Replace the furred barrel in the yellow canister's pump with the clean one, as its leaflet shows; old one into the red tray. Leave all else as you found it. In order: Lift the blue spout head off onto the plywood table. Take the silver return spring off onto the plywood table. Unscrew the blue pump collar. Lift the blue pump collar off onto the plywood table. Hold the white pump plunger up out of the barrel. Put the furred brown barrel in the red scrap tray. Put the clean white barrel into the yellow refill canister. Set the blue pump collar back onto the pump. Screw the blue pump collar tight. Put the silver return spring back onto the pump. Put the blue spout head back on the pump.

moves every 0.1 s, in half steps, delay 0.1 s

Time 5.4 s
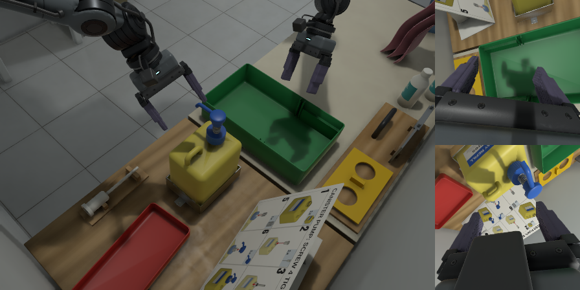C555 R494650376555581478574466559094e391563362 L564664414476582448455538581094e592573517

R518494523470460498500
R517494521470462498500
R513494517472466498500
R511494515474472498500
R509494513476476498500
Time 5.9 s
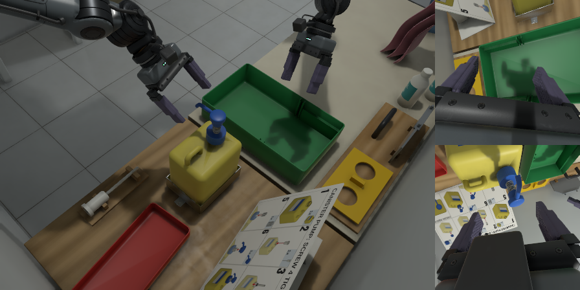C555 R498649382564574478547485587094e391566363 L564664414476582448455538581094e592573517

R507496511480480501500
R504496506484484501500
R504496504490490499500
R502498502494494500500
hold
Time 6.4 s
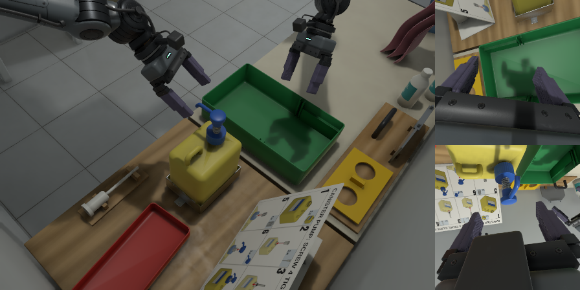C555 R500648384567570477533499594094e391567363 L564664414476582448455538581094e592573517

hold
R508506499500500500464 L492500497500496502460
R516514495 L484502497500490504460
R529524490 L472502494499482508460
R537534489 L461502491499474512500
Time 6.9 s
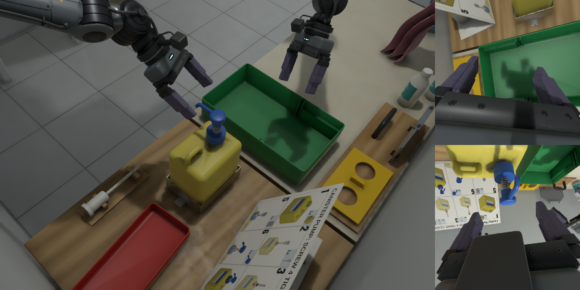C555 R502650383567570477532500595094e395568362 L562664414477582447450537578086e591575517

R541538487 L453504489499470512465
R541540487 L449504488499468514500
R535534488 L447504486499466514500
R525526492 L447504488501466514500
R514514495 L447504488499466514500
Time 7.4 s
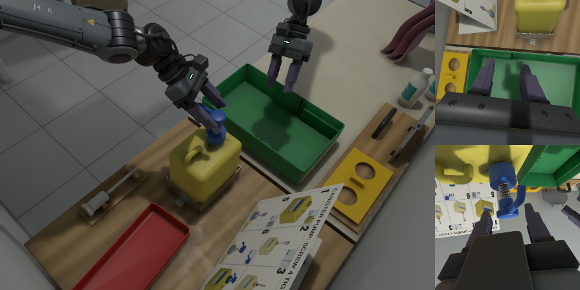C555 R513660380567570477532500595058e406574361 L548665410484579441425529559043e589582514

R506506496500500500460 L447506488499466514500
R502504498500500500460 L447506490499466516500
R500502500500500500460 L447504488499468516500
L449506490499468514500
R500500500500500500460 L449506490499466514500
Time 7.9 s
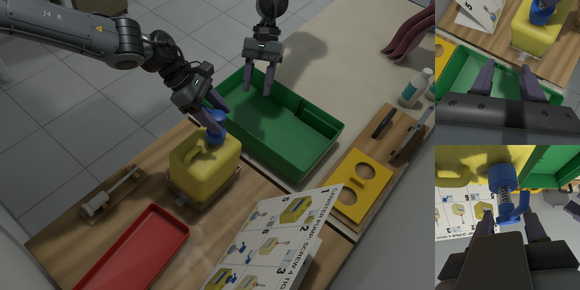C555 R514661380567570477532500595038e408574361 L534667407492577436407517532043e585591509

R500500500500500500490 L447504490499466514500
R500500500500500500490 L447504490501466514500
R500500500500500500490 L451506490501470514500
R500498500 L459504491499474512500
R500494500 L470504496499480508500
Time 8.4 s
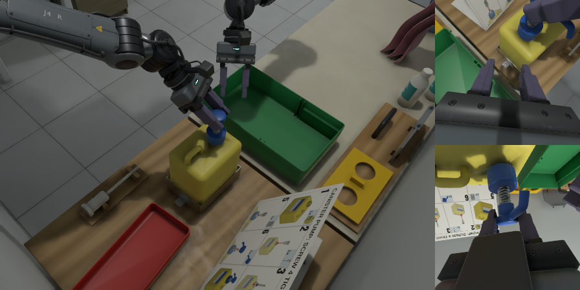C555 R514661379567570477532500595036e408574361 L520668405502577436400503501043e577602502

R500486500 L480502497500486504500
R500474500 L490500497
R500464498
R500458500 L500500500500500500500
R500458500
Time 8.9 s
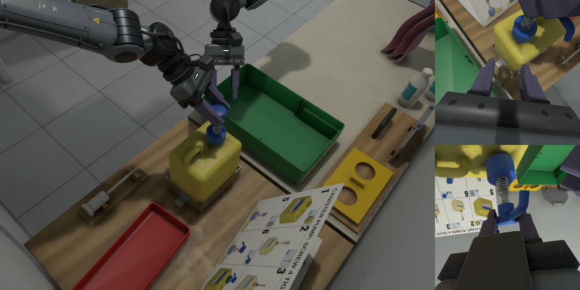C555 R514655379567570477533500595036e405570360 L516668404505576436400500493043e575605500

R502456500
R500460500
R504462498
R500474498
R498490500
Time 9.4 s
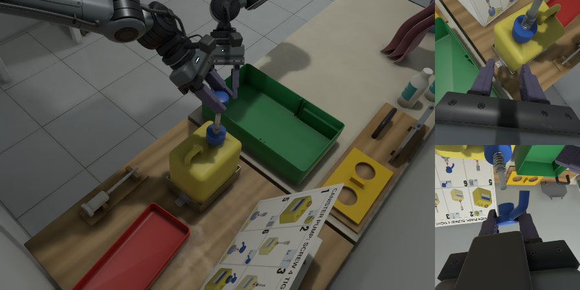C555 R514644379568570477532500595036e404566360 L516668404505576436400500493043e575605500

R500498502
hold
hold
R490510505500496500500
R477524512500492500500
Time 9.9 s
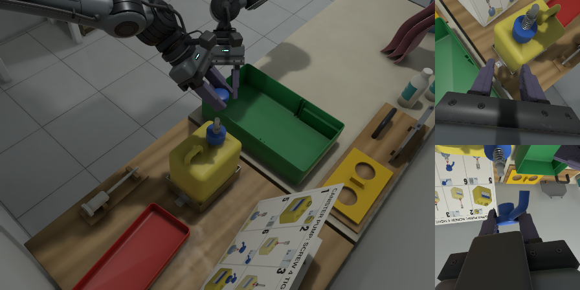C555 R514644380568570477532500595036e403566360 L516668404505576436400500493043e575605500

R460542521500486500500
R446556530500480500500e447518512
R433566535500476498500e443520518 L498498494
R429570539500472498500 L495494486
R427572539500472500500e444528524 L492488471
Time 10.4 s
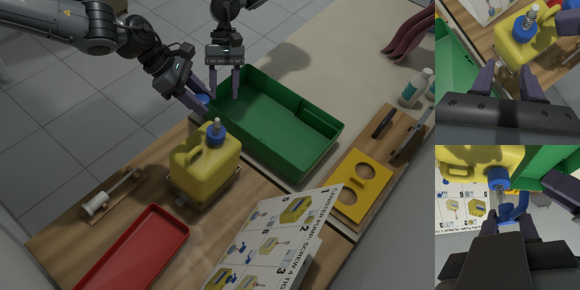C555 R500658387570570489515500599036e390572364 L516668403505576436400500493043e574605499

R427574539500474500500e448532526 L491484461
R431576535500476500500e460530523 L489480453
R440580532500478500500e476534520 L488480449
R456588523500482500500 L488480449
R473598516500488500500 L489482457
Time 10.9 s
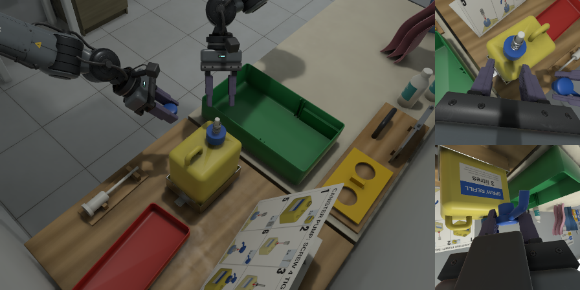C555 R482679397571570505492500600036e382581370 L513663391505576436400500493043e568606489

R487604507 L494486470
R496606504 L497492482
R500604502 L497496492
R500594500 L498498498
R500574500
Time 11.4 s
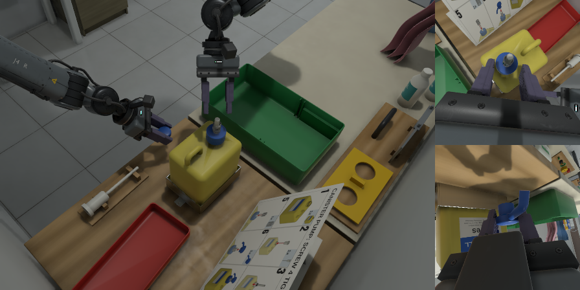C555 R480708398571570508488500599036e393599373 L511661385505576436400500493043e566606485

R498552500
R498532498
R500516498500500500518
hold
R500500500
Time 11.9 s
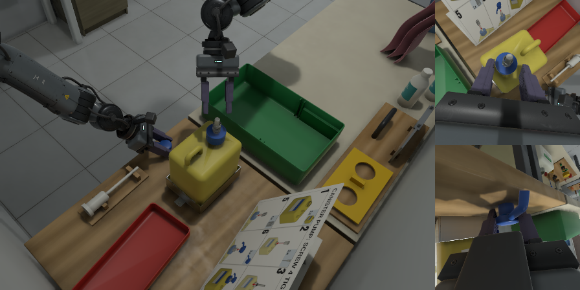C555 R480718398571570508488500599037e397604376 L511661385505576436400500493043e566606485

hold
hold
hold
R490488499e497486492 L500506494
R480474499502500500506 L501512488
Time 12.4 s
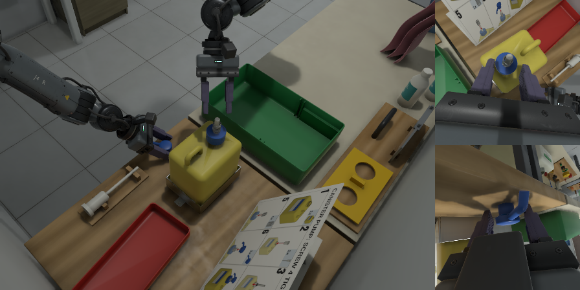C555 R479718399571570508488500599054e396603375 L511661385505576436400500493043e565606485

R471460492502504502500 L499520482
R465452491504508504500 L502526478
R469454490510514507500 L502526478
R479460486513520509500 L501522482
R487466485515526513500 L501514488
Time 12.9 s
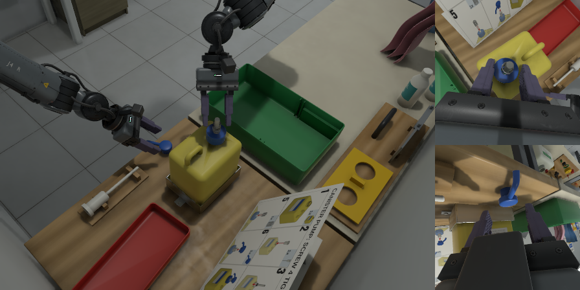C555 R471706396568573505499493600060e386592372 L511668380505577436400500492043e563606481

R489472485517530515500 L500508494500500500460
R491476485519530515500 L502504496500500500460
R491476485519530513500 L500500498500500500460
R491476485517530513500 L500498500
R491476487517530515500 L500500502500500500463
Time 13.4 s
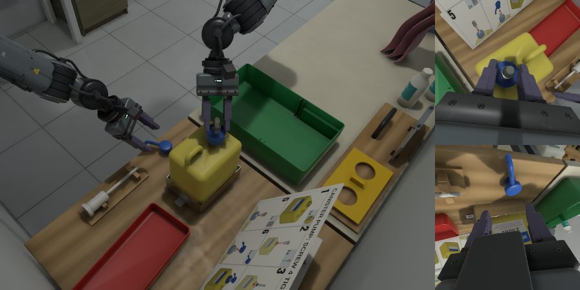C555 R469699392559580501526480594060e382586372 L511668378505576436400500492029e562606481

R491476487519528515500
R491476485519528515500
R491476485519530515500
R493474487517530515500 L500500500
R491474487517530515500 L500492500
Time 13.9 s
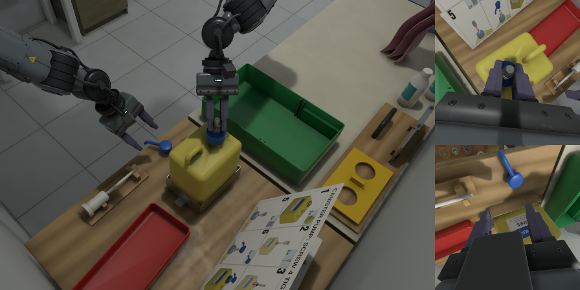C555 R466692388546589500558470576060e379580371 L511668379505576436400500492020e563606481

R491474487519530515500 L500482500
R491476487519530515500 L500468500
R491476487517530515500 L502458500
R491474489517530515500e509482491 L500452500
R491474489519530513500e509480491 L500454498
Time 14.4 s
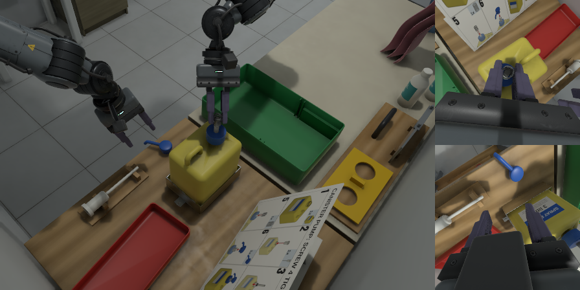C555 R463685385534594504580469550060e379575369 L512659379505576436400500493020e563605481

R491474487519530513500 L498464498
R489474487519528515500 L500478500
R491474489519528515500 L500490500
R493474489519530515500
R491474489519530515500
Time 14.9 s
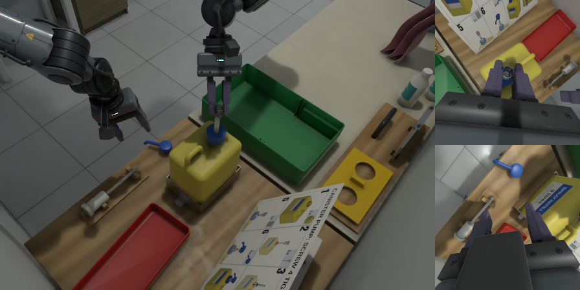C555 R461677381524596514595474520060e381571367 L512654379505576436400500492020e563604480

R493474489517530515500
R493474489517530515500
R493472489519528515500
R491472489519528515500
R493474491517530515500
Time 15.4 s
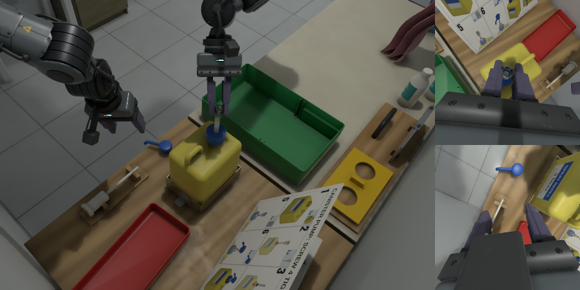C555 R458670378515596525599487489060e382569366 L511654379505576436400500492020e563604480

R493476491517528513500
R495476492515524513500
R494482494511518511500
R498490496508510505500
R500496498504504502500
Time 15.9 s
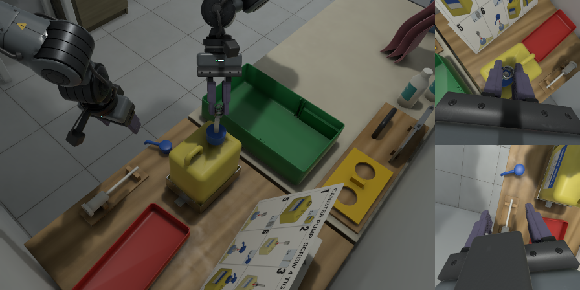C555 R457664377512593534595499468060e383568366 L512654379505576436400500492020e563604480

hold
R500500500500500500500
hold
R500500500 L498500502
R508498501498506500500 L491498511
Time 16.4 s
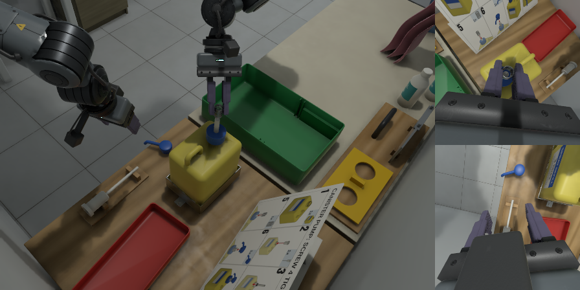C555 R457664377512593534595500468060e383568366 L511654379505576436400500492020e563604480

R516496501498512502500 L480502525
R528494504498520502500 L469514540500498500500
R540492503498528502500 L460530549500496500500
R546490503496534504500 L458554549
R550488504496536504500e527498490 L461576545500498500500
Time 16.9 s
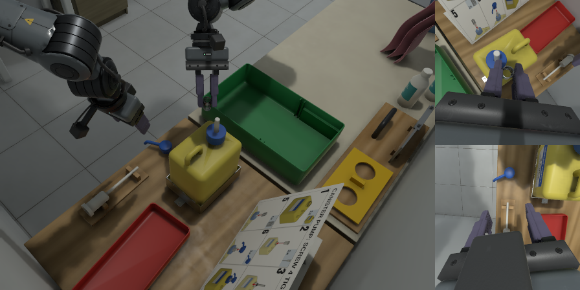C555 R465662377516594528585501448060e386568365 L503661389506577436400500491020e562608483

R552488504496536504500 L467590542
R552488502496536504500 L471596538498498502500
R552488504496538504500 L474598532498498502500
R552488504496538504500 L480602527500498500500
R550488502496538504500 L487604517
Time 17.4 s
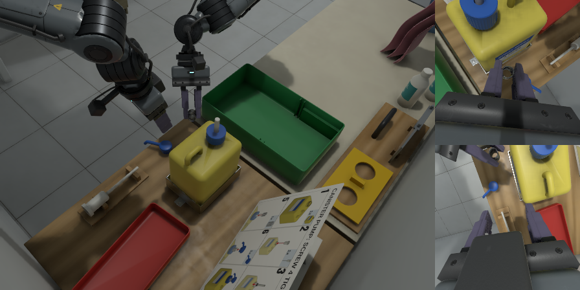C555 R480659378521596518562501421060e395569362 L495687399508576436401500488020e559609480

R550488502496536504500 L493606510
R550488504496536506500 L498602504
R552486504496538506500 L498596502
R552486502496538504500 L500576500
R550488502494538504500 L498554502
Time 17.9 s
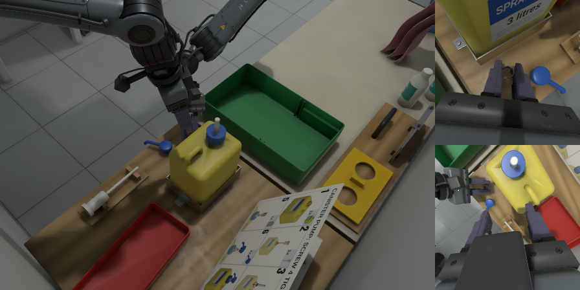C555 R494655379521598506530500405060e409571360 L494714400508576436401500488020e547616477

R550488502494538504500 L500530502
R550488504496536504500e566496501 L502514500500500500520
R550488504496536504500e568484501 L500506500
R548490503496538504500e574470503
R540498503498538506500e576464507
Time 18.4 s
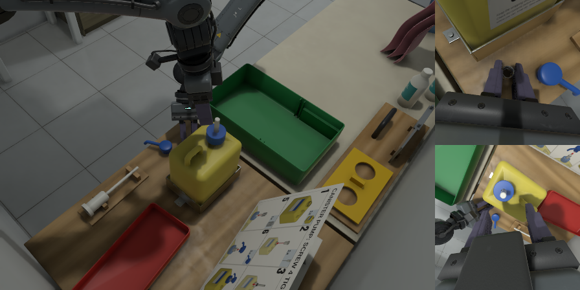C555 R507652379518598495494496400060e428567360 L494718400508576436401500488032e545617477

R532508502501536508500e571466511
R518526501505534510500e557482512
R506540502507532513500e545506513
R500548504509530513500e533522512
R498546504511526513500
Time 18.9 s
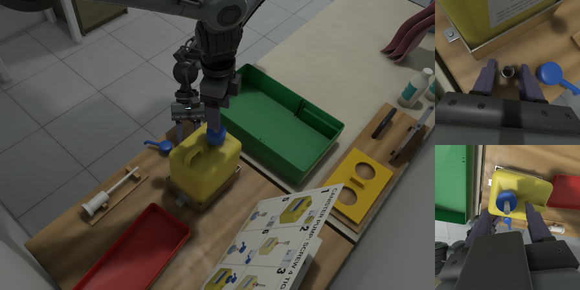C555 R512660380505600496463498407060e443565363 L494718400507576436401500488040e545617477

R496536502507520509500
R498522500504512504500
R498510500502506502500
R500502500502502502500
hold
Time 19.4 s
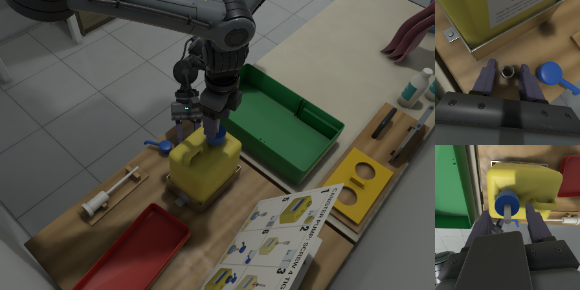C555 R511666380500600500453500412060e445569364 L494718400507576436401500488040e545618477

hold
R500506500500504500500 L499486508
R500514500500510500500 L499470518500500500497
R502522500500518500500 L506452529498506500500
R500530500498524500500 L514438535498512500500
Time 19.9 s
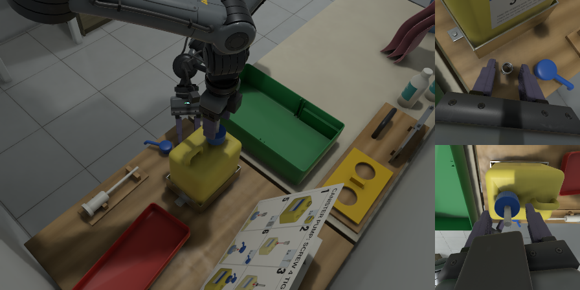C555 R511668380500600500447500415060e446571365 L494712404506576435400500490040e551614478

R500536502500528500500 L525432536496520500500
R500534500500528500500 L535430537494528502500e582448536
R500528500500522500500 L542432533492532501500e582456560
R502520502500516498460 L540440529492532501500e573462569
R500510500500508498460 L531452520492528501500e554474564
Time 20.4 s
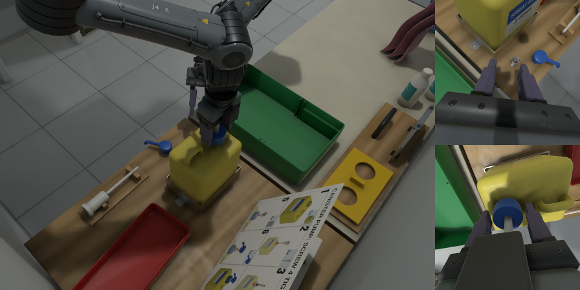C555 R512677381500600500429500429060e446577367 L503694413489572432401499515037e572602489

R498502498500502500460 L523466512494520500500e536484551
L512484507496510500500e518494529
R500500500500500500460 L502496502
R500500500498500500490
R500500500500500500490
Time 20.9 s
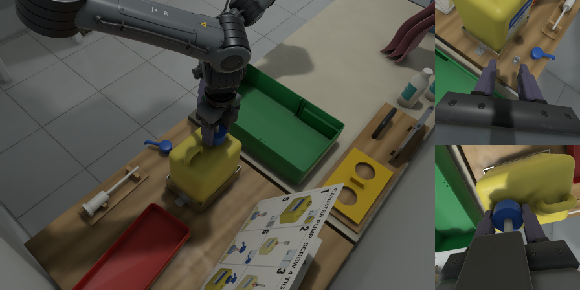C555 R511677380500600500429500430048e446577367 L506689415483570431403500524037e576600496

R500500500500500500490
R500500500500492500500
R500500500500454500500
R500500500500412500500e512474499
R500498500500392500500
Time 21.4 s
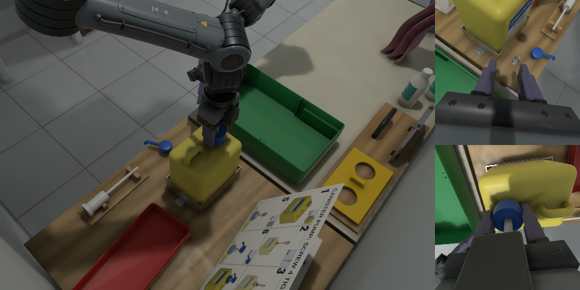C555 R511677380500600500456500410048e447575366 L506689415483570431403500524037e576600496

R500500500498390500500
R500500500498390500500
R500500500500390500500e516468501
R500500500500392500500
R500500500498392500500
